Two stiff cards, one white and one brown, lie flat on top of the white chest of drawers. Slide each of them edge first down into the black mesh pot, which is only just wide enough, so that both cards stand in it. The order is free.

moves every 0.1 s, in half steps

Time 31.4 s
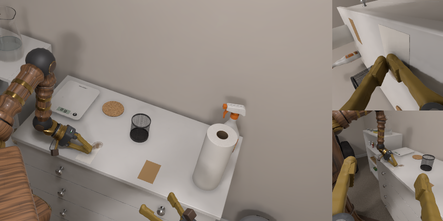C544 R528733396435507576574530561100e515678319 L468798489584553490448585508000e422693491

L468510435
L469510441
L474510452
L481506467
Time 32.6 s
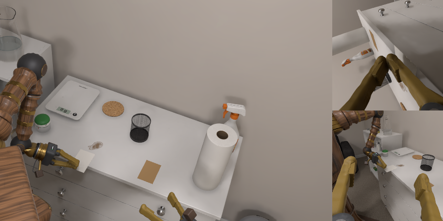C544 R528733397435507576574530560100e515677319 L459793466594535499465594502000e413704497

L474492448500486471500
L481494467501492483500
hold
hold
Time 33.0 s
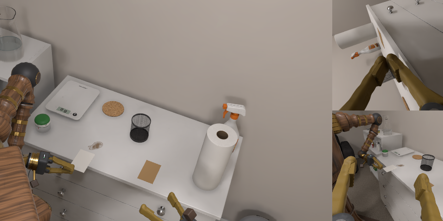C544 R528733397435507576574530560100e515677319 L457792461597526504474597501000e406717500

hold
hold
hold
hold
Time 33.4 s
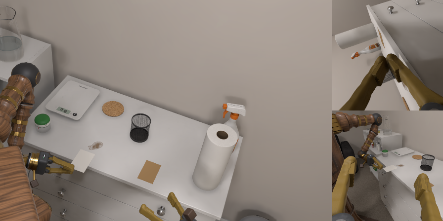C544 R528733397435507576574530560100e515677319 L457792461597526504474597501000e406717500

hold
hold
L498502497
hold
hold
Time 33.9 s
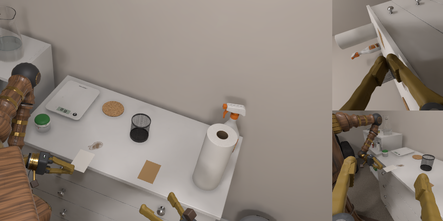C544 R528733397435507576574530560100e515677319 L457793460597526504474597501000e406717500

L497500499
hold
L497500499501500497514
L499506498500496493500
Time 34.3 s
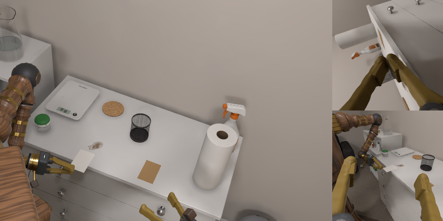C544 R528733397435507576574530560100e515677319 L457793461597525504475597501003e406717500

L499514498500492486529
L499524498501486476500
L497532499500482467500
L499534503502482466500
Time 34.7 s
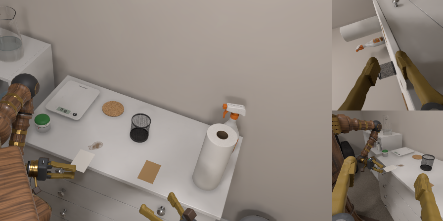C544 R528733397435507576574530560100e515677319 L457797461599511512489599500029e404729500

L502530511499484469500e508584483
L507520522501490480500e490542492
L508510535501494490500
L508502535
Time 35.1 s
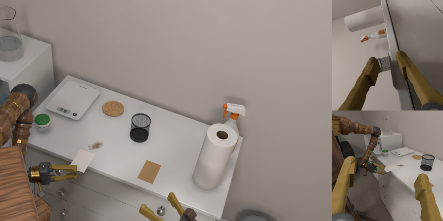C544 R528733397435507576574530560100e515677319 L459800465598500518500600500029e403740498

L507500529
L504498517
hold
hold
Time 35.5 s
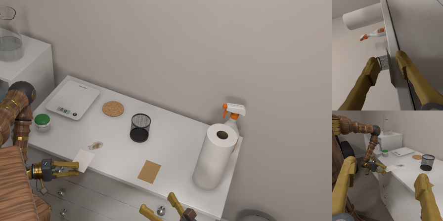C544 R528733397435507576574530560100e515677319 L460800468598500518500600500029e401738498

L497500499500500500471
hold
hold
hold
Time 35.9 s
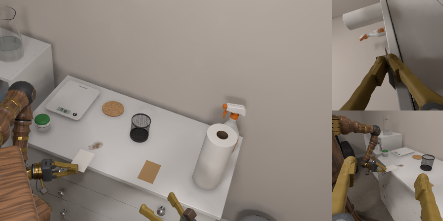C544 R528733397435507576574530560100e515677319 L460800468598500518500600500000e401738498

hold
hold
L498498497
L499486498
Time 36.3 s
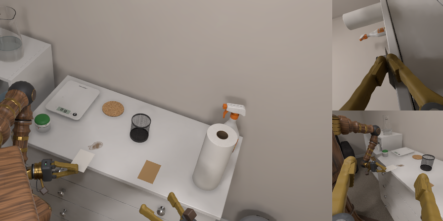C544 R528733397435507576574530560100e515677319 L460800468598500518500600500000e401738498

L500472500
L502452511
L504440521
L508440531
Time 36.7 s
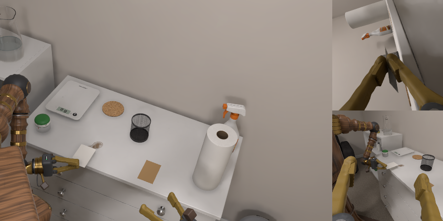C544 R528733397435507576574530561100e515677319 L461793470598500518500600500000e397732500

L508452531
L504470521
L502484511
hold
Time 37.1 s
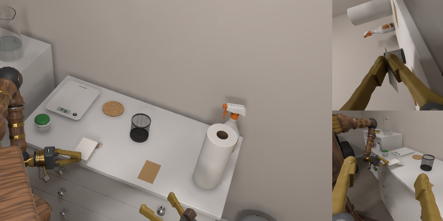C544 R528733397435507576574530561100e515677319 L462788474598500518500600500000e390725500

hold
hold
hold
hold
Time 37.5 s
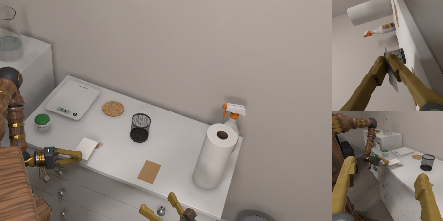C544 R528733397435507576574530560100e515677319 L462788474598500518500600500000e390725500

hold
L497498499
hold
hold
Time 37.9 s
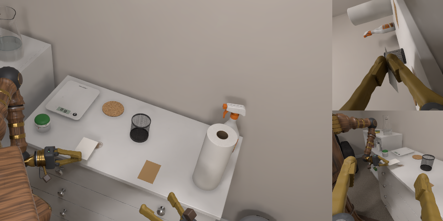C544 R528733397435507576574530560100e515677319 L462788474598500518500600500000e390724500

L504486502496498498500
L512474507490496495500
L529450515480492487500
L546432523472488482500e498480501
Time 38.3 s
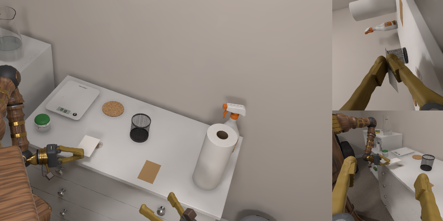C544 R528733397435507576574530561100e515677319 L465783475598497521504600493000e388723500

L558416531465484479500
L566408540460482478500
L571408547456484480500
L574410552455484482500
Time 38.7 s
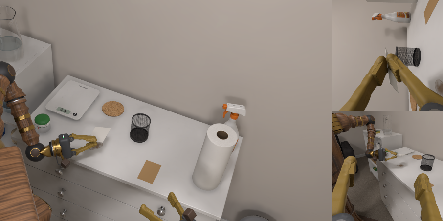C544 R528733397435507576574530561100e515678319 L477769482595492531517594472000e385719500

L575416557454484484500
L573420558453484485500
L572428561452484488500
L571434562452484488500
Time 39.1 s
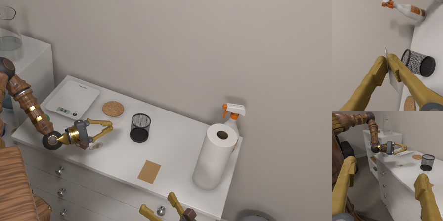C544 R528733397435507576574530560100e515678319 L490756492591494542528582450000e385715500

L568440561451484491500
L565446560452484493500
L561452558452484493500
L558460558452484495500
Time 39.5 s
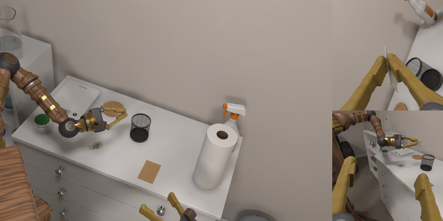C544 R528733397435507576574530560100e515678319 L501748502586502550538564433000e390709500

L555466555452482495500
L550474551451482498500
L543480548451482498500
L540486543452482500500
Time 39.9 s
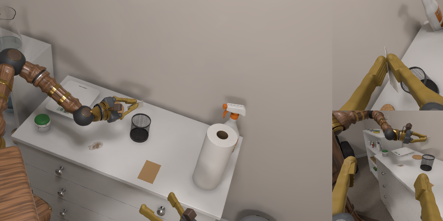C544 R528733397435507576574530560100e515678319 L510744511581515556546543422000e396703499

L533494540452482500500
L530498535452480500500
L522506531453480501500
L517512527453480501500
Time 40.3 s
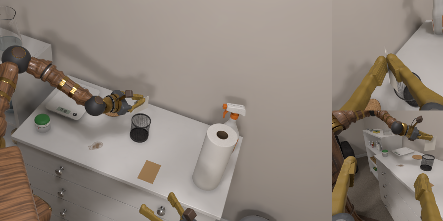C544 R528733397435507576574530560100e515678319 L515744517575531558555521419000e401699498

L511518521454480503500
L508522516457480504500
L502520511466484503500
L499516506475488502500
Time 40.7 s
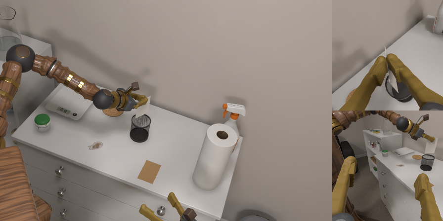C544 R528733397435507576574530560100e515678319 L517748519568545557563503422000e405696496

hold
hold
hold
hold
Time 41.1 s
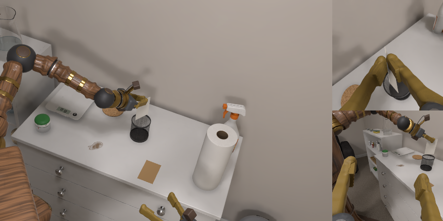C544 R528733397435507576574530560100e515678319 L517749520567548556564500423000e406696496

L496502500
L497508499498500501500
L497516499
L497522499
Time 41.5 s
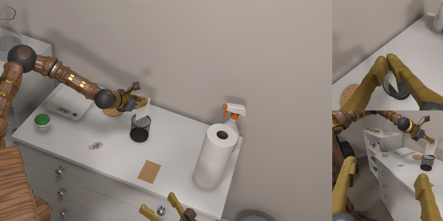C544 R528733397435507576574530560100e515678319 L517751520567549556564500423000e406696496

L497530499
L497538499501500502500
L498552497
L500564496504500502500
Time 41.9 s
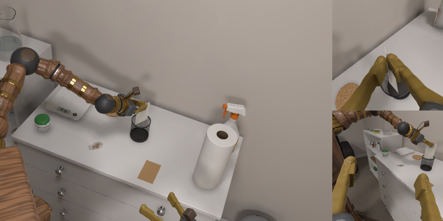C544 R528733397435507576574530560100e515678319 L518757520567549556564500423000e408699497

L500576493505500504500
L500580493505500504500
L500576493505500504500
L498566494
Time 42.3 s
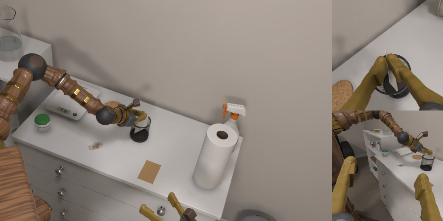C544 R528733397435507576574530560100e515678319 L519770519566549558564504423000e413704497

L498548497504500502500
L496532498
L496516498
hold
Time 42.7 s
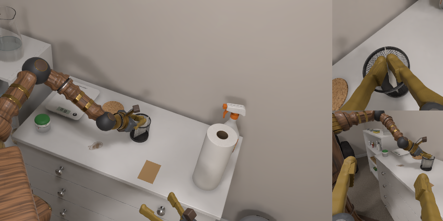C544 R528733397435507576574530560100e515678319 L519776519565548558564505423000e416708497

hold
hold
L496498500500500500510
L496498500500500500507
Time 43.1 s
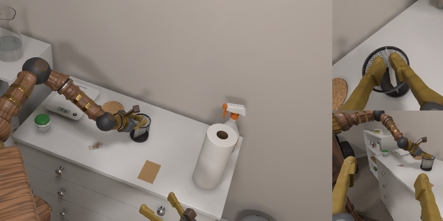C544 R528733397435507576574530560100e515678319 L519776519566548558564505423016e416708497

hold
hold
L496496498
L493490497
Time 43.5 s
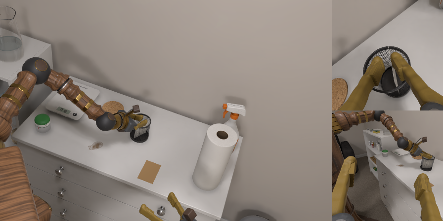C544 R528733397435507576574530560100e515678319 L519776519566548558564505423013e416708497

L491480494
L488464489501500502500
L487452484505504504500
L489450479510510508500
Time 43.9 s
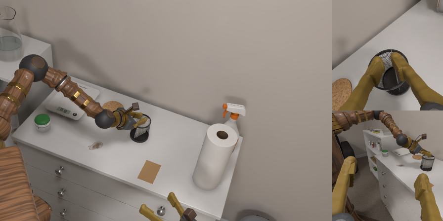C544 R528733397435507576574530561100e515678319 L517770517566548558563507423013e414705497

L494456475518516512500
L502470470524520515500
L508482464529526519500
L510492460530528521500
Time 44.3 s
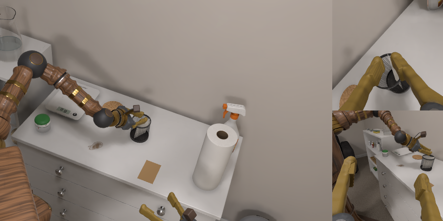C544 R528733397435507576574530561100e515678319 L518766512568547556552523418013e414701496

L512500456531530523500
L511506455531530523500
L513510454533530522494
L512516452533530522500
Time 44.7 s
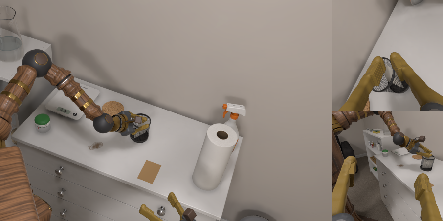C544 R528733397435507576574530560100e515678319 L521767505572546552533543416005e418697494

L514520451533530522489
L514524451531530523500
L514528451531530523500
L512530449531530523500
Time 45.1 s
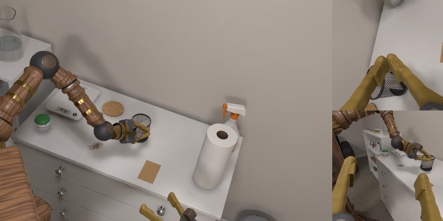C544 R528733397435507576574530560100e515678319 L523770498574546549515559421000e425695491

L512534449531530523500
L512534449531530523500
L512536452531530523500
L512538452531530523500
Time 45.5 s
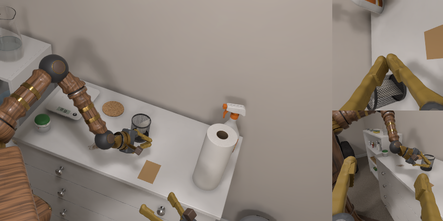C544 R528733397435507576574530560100e515678319 L526777489576548544491575434000e434694486

L510540453530530521500
L510540453530530521500
L510540456530530521500e568510451
L509540459531530523500e567512450
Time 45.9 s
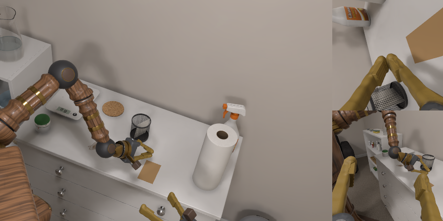C544 R528733397435507576574530560100e515678319 L529784481578550539472582451000e442695481

L507540460531530523500
L505538463530530521500
L506532468529528519500
L503526475522522516500
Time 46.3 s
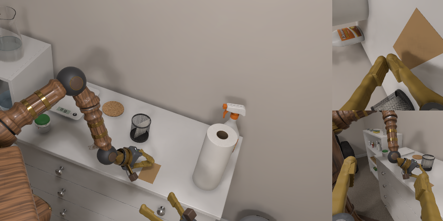C544 R528733397435507576574530560100e515678319 L530790476578553535455585472000e450695474

L503518482516516511500
L498510489
L498504497504504502500
hold
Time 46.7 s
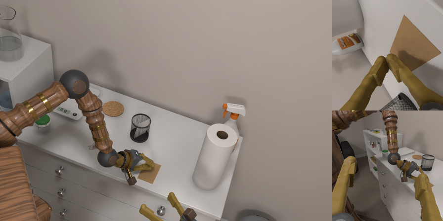C544 R528733397435507576574530560100e515678319 L531792474577554533451584479000e453695471

L497498499
hold
hold
L496508498
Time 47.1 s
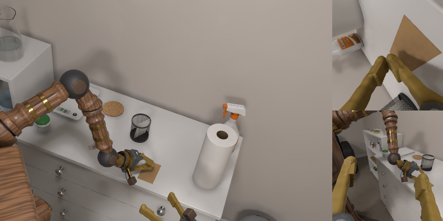C544 R528733397435507576574530560100e515678319 L531792474577554533450584479000e453695471

L496518498
L497532499
L497536499
L496532500
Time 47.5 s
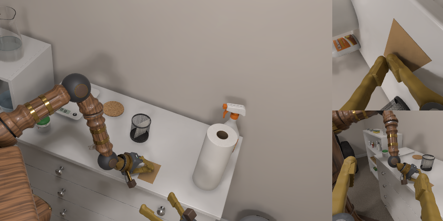C544 R528733397435507576574530560100e515678319 L531797474577554533450584479000e454699471

L496520498
L492510488
L487508475
L482510457
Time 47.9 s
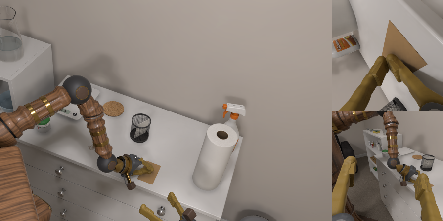C544 R528733397435507576574530560100e515678319 L531798473578553534451585479000e455701471

L477510446
L476510437
L475510435
L477510439
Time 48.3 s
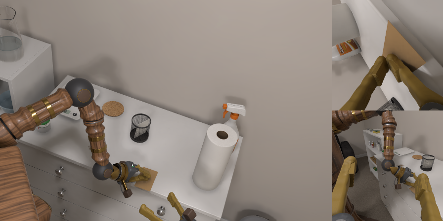C544 R528733396435507576574530561100e515678319 L528798465578553534451585479000e457701468

L480510446
L483506463
L488502474
L489490483
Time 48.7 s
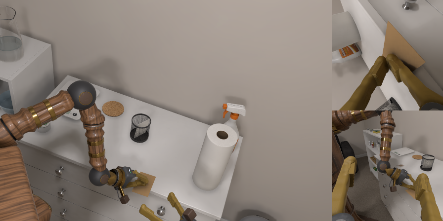C544 R528733397435507576574530561100e515678319 L526798458578553534451585479000e459701466

L490478485499502498500
L485472469504502488500
L478474447509504477500
L471482426513504468500
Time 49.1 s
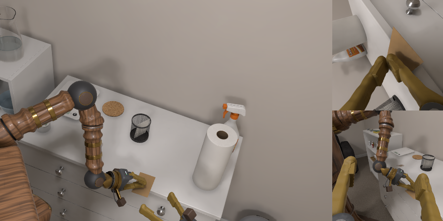C544 R528733397435507576574530561100e515678319 L524794453582547534457588482000e460700464

L468486416516506461500e545572452
L468490421512504464500
L472494435511504469500
L481496460
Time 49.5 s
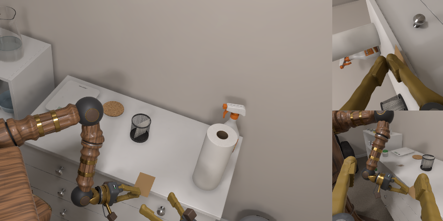C544 R528733396435507576574530560100e515678319 L519793441589528534474596489000e466710457

L489498479
hold
hold
hold
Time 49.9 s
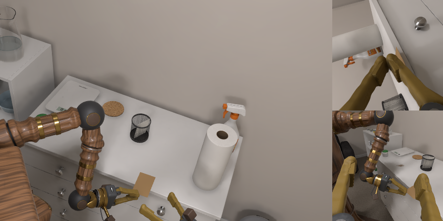C544 R528733397435507576574530560100e515678319 L519793439590526534476597490000e467712456

hold
L499506498503500493515
L499514498506500487530
L501526497510502475500
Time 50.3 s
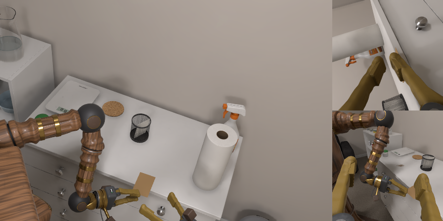C544 R528733397435507576574530560100e515678319 L519794439591521535480598492018e468714455

L502534496513502468500
L504534502512502466500
L504528509510502472500
L505516523507502481500
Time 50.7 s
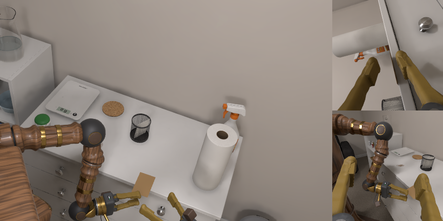C544 R528733397435507576574530560100e515678319 L520800440594503535497600499030e469728451

L508508531
L508502535
L507500529
hold
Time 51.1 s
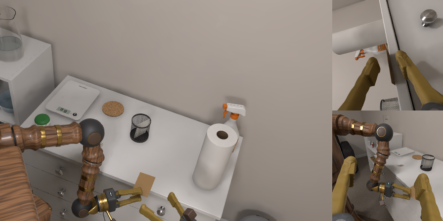C544 R528733397435507576574530560100e515678319 L522800446594500534500600500030e468730453

L500498507
hold
L497498499500500500470
hold
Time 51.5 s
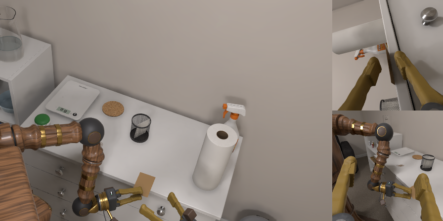C544 R528733397435507576574530560100e515678319 L522800446594500534500600500018e468729454

hold
hold
hold
hold
L497496499
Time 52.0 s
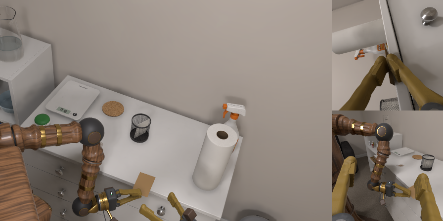C544 R528733397435507576574530560100e515678319 L522800446594500534500600500000e468729454

L499486498
L498472501
L502452511
L505438523
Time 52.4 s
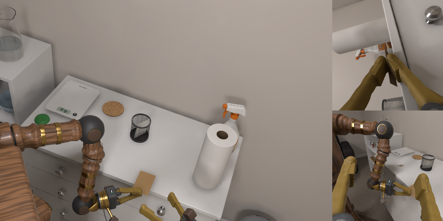C544 R528733397435507576574530561100e515678319 L522797447594500534500600500000e468726455

L509438530
L509450530
L506470520
L502484511
